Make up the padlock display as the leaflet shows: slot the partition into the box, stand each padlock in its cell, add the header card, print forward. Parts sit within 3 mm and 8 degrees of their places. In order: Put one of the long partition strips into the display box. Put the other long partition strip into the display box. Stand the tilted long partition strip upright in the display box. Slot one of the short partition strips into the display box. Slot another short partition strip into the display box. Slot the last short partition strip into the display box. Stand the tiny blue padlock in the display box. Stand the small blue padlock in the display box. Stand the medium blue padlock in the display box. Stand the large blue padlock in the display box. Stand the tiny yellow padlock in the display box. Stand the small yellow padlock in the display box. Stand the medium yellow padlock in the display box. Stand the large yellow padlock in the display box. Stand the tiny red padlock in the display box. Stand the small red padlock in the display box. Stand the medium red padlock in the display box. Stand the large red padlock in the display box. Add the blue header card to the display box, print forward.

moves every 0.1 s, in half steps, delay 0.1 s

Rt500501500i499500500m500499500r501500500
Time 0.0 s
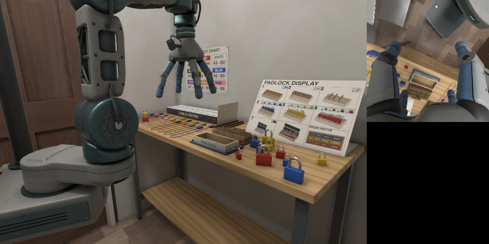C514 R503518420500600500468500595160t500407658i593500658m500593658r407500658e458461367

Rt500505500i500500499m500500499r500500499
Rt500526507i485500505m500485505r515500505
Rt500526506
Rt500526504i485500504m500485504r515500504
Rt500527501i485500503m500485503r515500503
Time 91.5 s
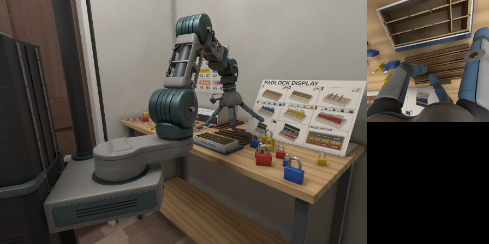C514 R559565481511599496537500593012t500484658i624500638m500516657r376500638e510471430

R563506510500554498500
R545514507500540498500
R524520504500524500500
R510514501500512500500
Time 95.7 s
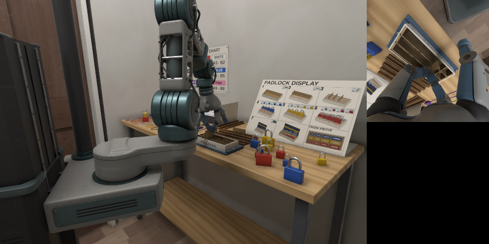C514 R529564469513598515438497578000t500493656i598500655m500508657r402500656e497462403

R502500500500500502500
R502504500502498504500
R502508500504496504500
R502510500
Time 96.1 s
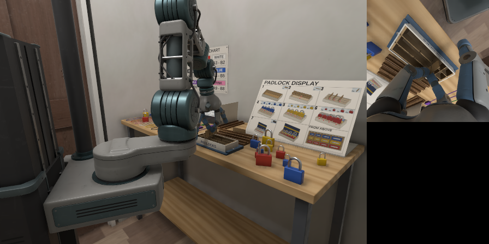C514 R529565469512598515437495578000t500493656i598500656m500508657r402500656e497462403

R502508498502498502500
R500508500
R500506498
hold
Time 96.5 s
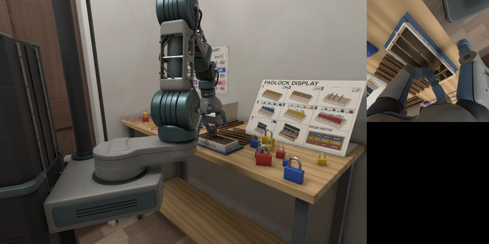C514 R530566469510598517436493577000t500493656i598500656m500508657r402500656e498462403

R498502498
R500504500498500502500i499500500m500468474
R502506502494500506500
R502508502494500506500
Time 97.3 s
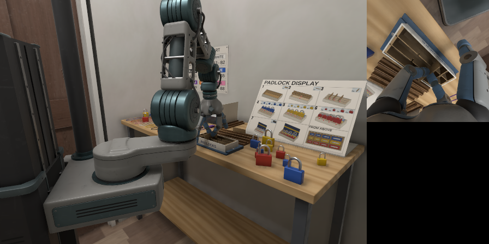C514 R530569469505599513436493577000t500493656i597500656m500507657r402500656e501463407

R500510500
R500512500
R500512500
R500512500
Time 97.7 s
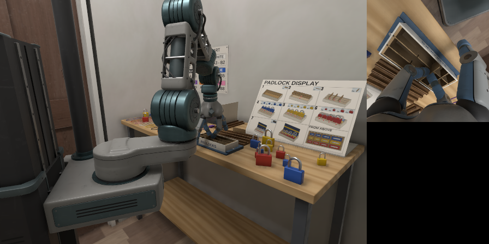C514 R530572469505599513436493577000t500493656i597500656m500507657r402500656e501464409

R500510498
R500508500
R500508500
R500506500
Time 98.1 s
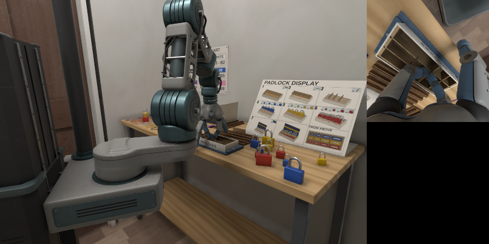C514 R530574469505599513436493577000t500493656i597500656m500507657r402500656e502464410

Rt500520487
hold
hold
R500500500
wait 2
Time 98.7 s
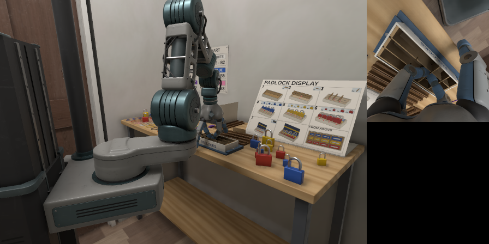C514 R530575469505599513436493577000t500493656i597500656m500507657r402500656e502464411

hold
Rt500514492m500478484
Rt500503498m500494497
Rt500498500m500501500
Rt500496500m500503500
Rt500494500i503500498m500505500r497500498
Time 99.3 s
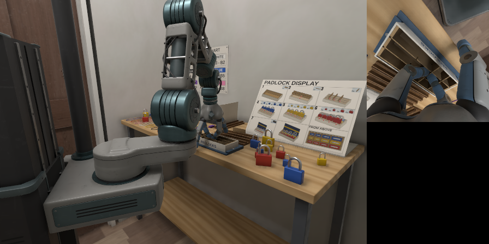C514 R530575469505599513436493577000t500492657i597500656m500509657r402500656e502464411

Rt500494501i513500493m500506500r486500492
Ri515500491r482500489
Ri519500488r484500490
Ri515500490m500501500r489500492
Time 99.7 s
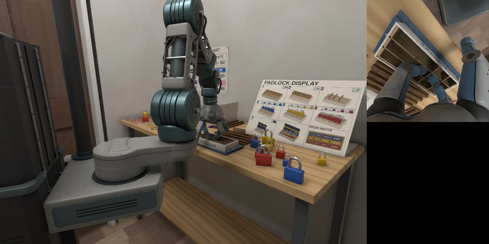C514 R530575469505599513436493577010t500485657i607500651m500515657r392500650e502464411

Ri511500492r492500494
Ri506500495r493500495
Ri503500497r495500496
Rr497500497
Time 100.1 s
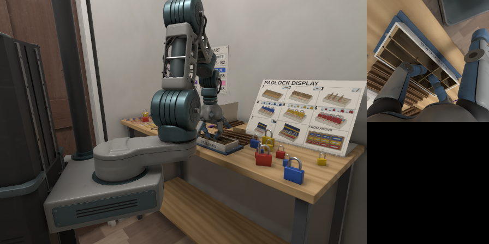C514 R530575469505599513436493577012t500485657i622500640m500515657r379500641e502464411

R500498500
R500494500i501500499
R500484500500502500500
R502468500500506500500
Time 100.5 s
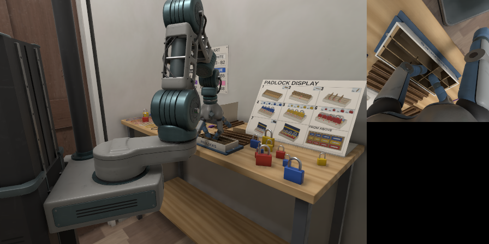C514 R530574469505599513437493577012t500485657i624500639m500515657r376500638e502464410

R509458507498516502500
R528464522496536502500
R547478537496554502500
R555490542494562504500
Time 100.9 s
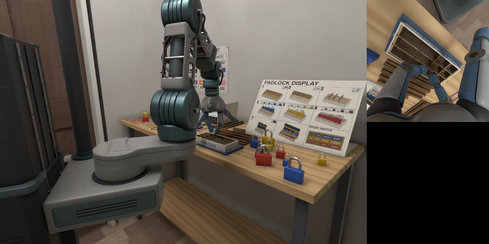C514 R534566472506599510452494588012t500485657i624500638m500515657r376500638e501464410

R557496542496562504500
R559500542496562502500
R557500542496562502500
R557498544498562504500
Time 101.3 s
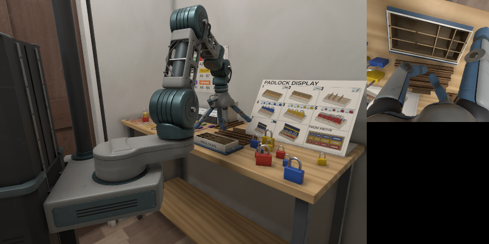C514 R546565481506600504497496600012t500485657i624500638m500515657r376500638e507467423

R557498542498562504500
R559498542498562504500
R557500542500562504500
R557500542500562504500
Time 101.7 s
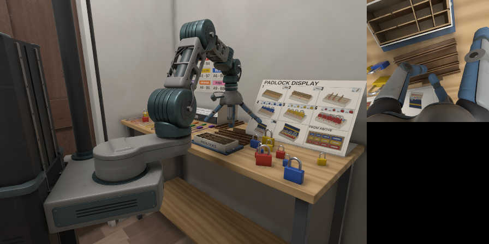C514 R558565490503600500543499591012t500485657i624500638m500515657r376500638e514474435

R553504538502558504500
R540514529502544504500
R523520514502528502500
R510514505502512500500
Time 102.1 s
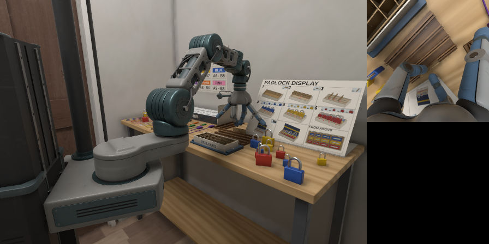C514 R568567497499600499573501568012t500485657i624500638m500515657r376500638e521484444

R502504502
hold
hold
R500506500500500498500
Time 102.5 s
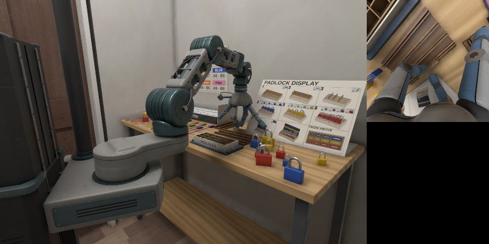C514 R568568498499600500575501566012t500485657i624500638m500515657r376500638e522485445

R500512502
R500520502
R500522500
R500518498
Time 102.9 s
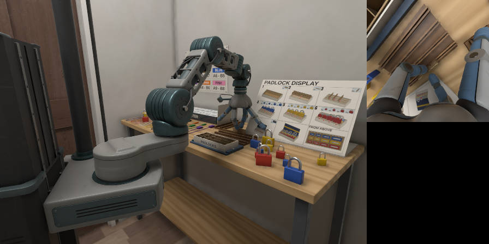C514 R568571498500600500575500566012t500485657i624500638m500515657r376500638e522486446

R500510498
R500504500
hold
R500500500
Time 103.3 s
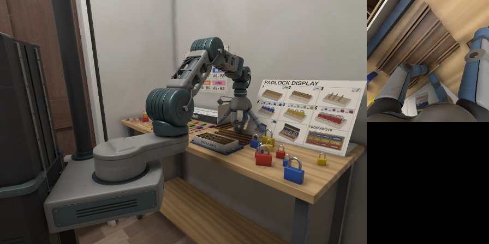C514 R568573498500600500575500566012t500485657i624500638m500515657r376500638e523486446

hold
Rt500505500m500495500
hold
Rt500505500m500495500
Rt500505500m500495500
R500496500t500505500m500495500
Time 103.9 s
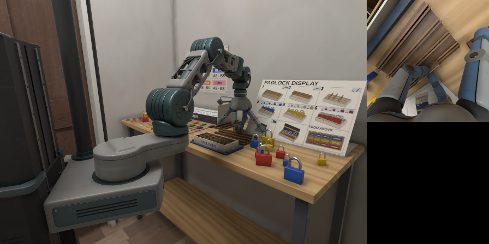C514 R568573498500600500575500566004t500489657i624500638m500512657r376500638e523486446

R498480498500494500500t500501499m500499499
R496460494500484498500t500508494i498500501m500486491r502500501
R482454477500466498500t500516488i495500504m500474481r505500504
R465460460500448498500t500522485i493500506m500468475r507500506
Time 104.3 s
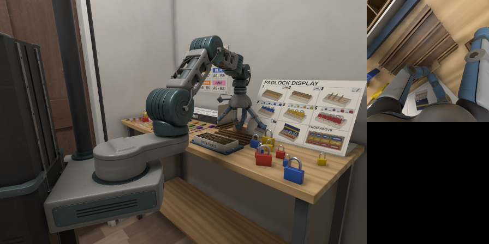C514 R568569498501600500571499570000t500492657i624500639m500509657r377500639e522484445

R456472449500440498500t500520486i493500505r507500505
R454482445498438496500i493500505r507500505
R452490443498438496500i493500505r507500505
R450492441500438498500i493500505r507500505
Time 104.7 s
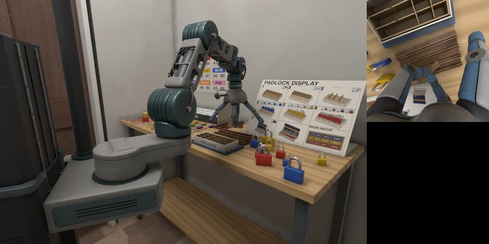C514 R560563488503600501537498593000t500493656i615500645m500508656r385500645e515474434

R452496441500440500500i493500505r507500505
R452498441500440498500i493500504r507500504
R452498443500438498500i493500504r507500504
R452498441500438498500i492500504r508500504
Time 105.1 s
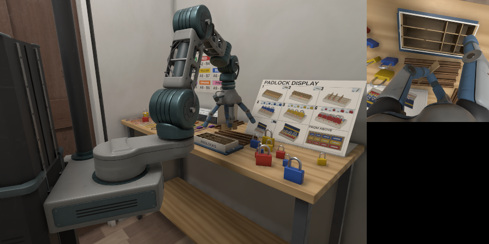C514 R550562476505600503492497600000t500493656i608500650m500508656r393500651e508467420

R454500441500440500500
R454502445500444500500t500519487i494500503r506500503
R465510460500456500500
R480518477500470500500
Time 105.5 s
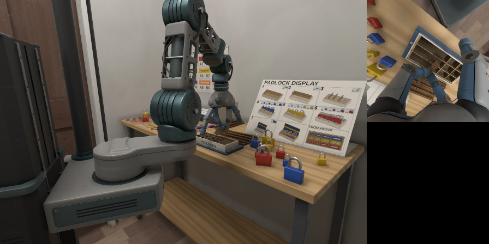C514 R539562463505600506450497586000t500493656i600500654m500508656r400500654e502463406

R493516490500484502500
hold
R500500498
hold
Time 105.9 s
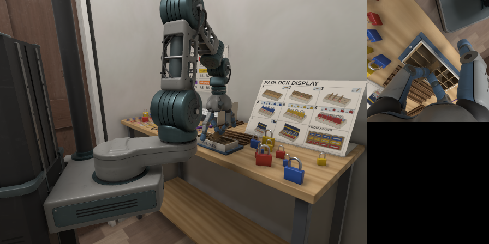C514 R537565460503600507438496578000t500493656i598500655m500508656r402500656e501463403

hold
R500504500
R502508500500502498500
R502510500
R500508500
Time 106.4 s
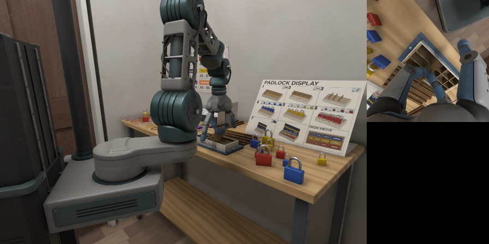C514 R537565460504600507438497579000t500493656i598500655m500508656r402500656e501463403

R500508500
R500506500
R498504498
hold
